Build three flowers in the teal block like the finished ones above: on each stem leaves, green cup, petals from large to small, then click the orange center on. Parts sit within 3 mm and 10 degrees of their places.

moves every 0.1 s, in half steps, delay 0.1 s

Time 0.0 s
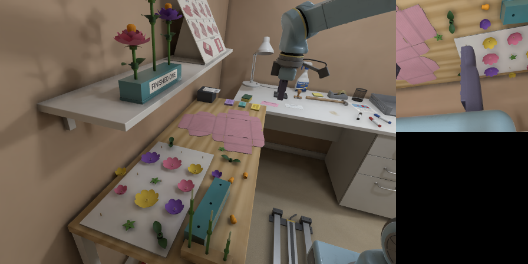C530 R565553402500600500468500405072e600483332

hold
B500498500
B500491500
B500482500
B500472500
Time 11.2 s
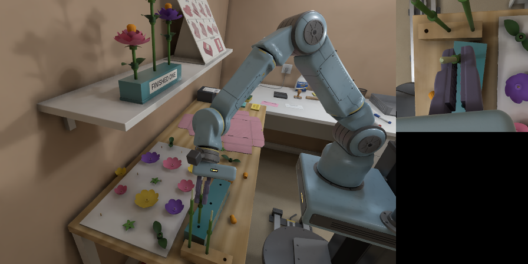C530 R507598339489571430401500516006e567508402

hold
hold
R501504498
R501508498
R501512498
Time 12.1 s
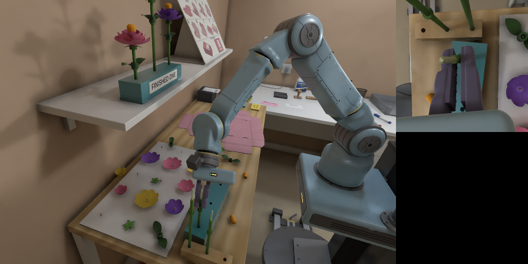C530 R507601339488571430401500516006e565510403

R500524500
R502524501
R502526501
R500526500
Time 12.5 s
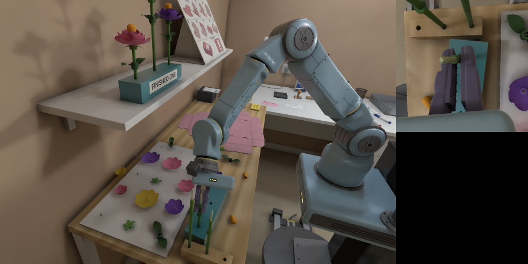C530 R507606339488571430401500517006e563513404

R500524500
R500518500
R500508500
R500504500
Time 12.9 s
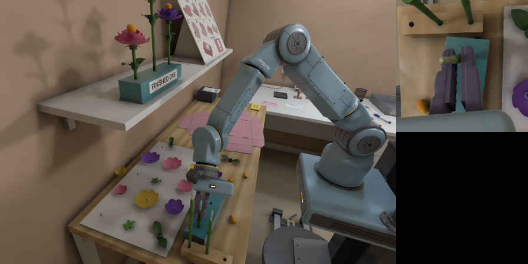C530 R507611339488571430401500516006e560516405

hold
hold
R500502500500500500503
hold
R500502500500500500509
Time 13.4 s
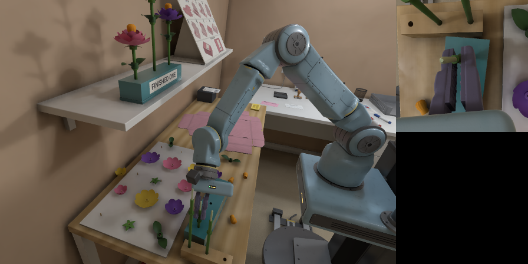C530 R507611339488571430401500516006e560516405

hold
hold
hold
R498498504
R496494512
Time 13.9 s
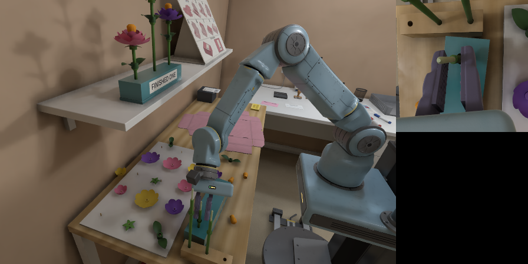C530 R507611339488571430401500516015e560516405

R497490521
R503486530
R500486536500498500500
R489488535498496499500
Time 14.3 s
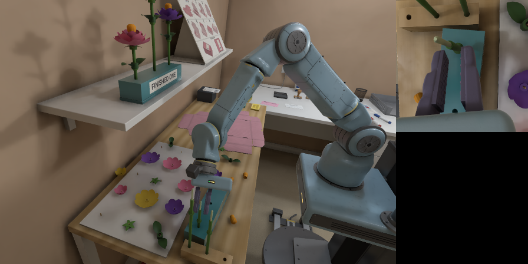C530 R507610343488571430401500516015e561515407

R470498525497488501508
R450510511496480500500
R435520497496474500500
R429530485496470500500
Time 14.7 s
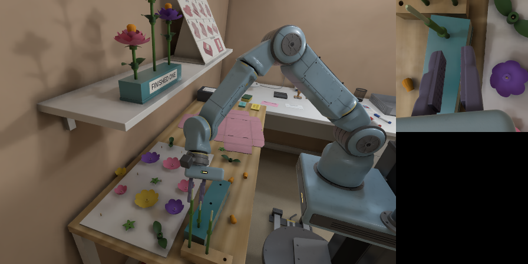C530 R501609349494569428400500508022e558518409

R431534477498470499500
R433538478503474499500
R444536477504480500500
R459536480504484502500
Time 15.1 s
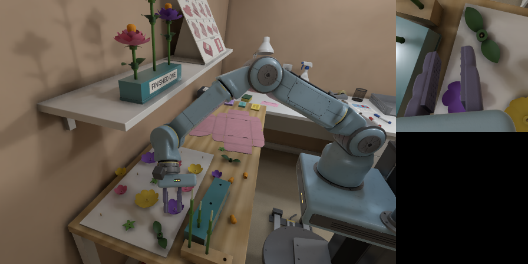C530 R485616345511568428401501486023e546538403

R476530481502490501500
R489522486502494501500
R495514491
hold
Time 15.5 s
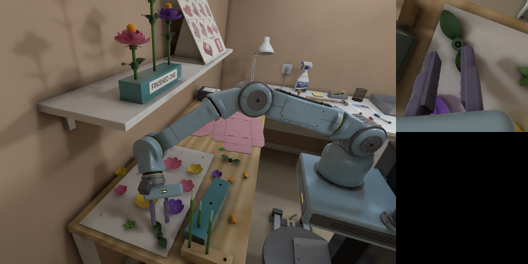C530 R479622341517570431403501477023e541552397

hold
R501508494
R499518488
R501522485
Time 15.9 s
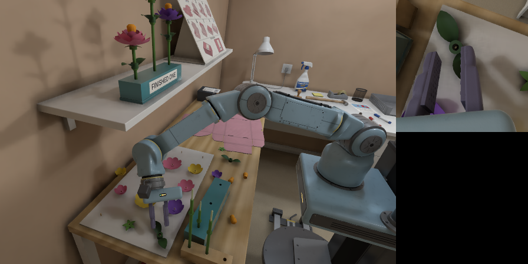C530 R479624340517570431403501477023e541553396

R504520487
R505516489
R504514493
R504510497
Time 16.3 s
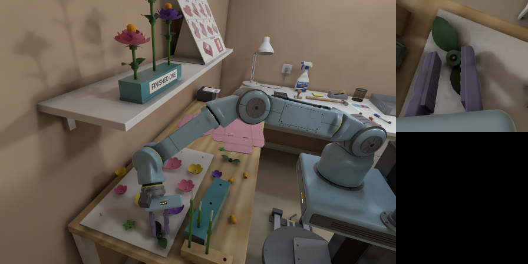C530 R480628337517570431403501477023e540556394

R505504498
hold
R500500500
R499502502500500500492
